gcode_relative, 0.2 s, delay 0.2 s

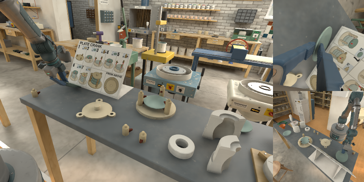R 554 225 935, 39 8 -92, 90 16 40, 9. Base. Camera -14 -467 1316, 82 34 -46, 41 -91 6

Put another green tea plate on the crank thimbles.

G91 G1 X12.8 Y2.3 Z9.3 A0.8 B-2.7 C0.3 S0.0
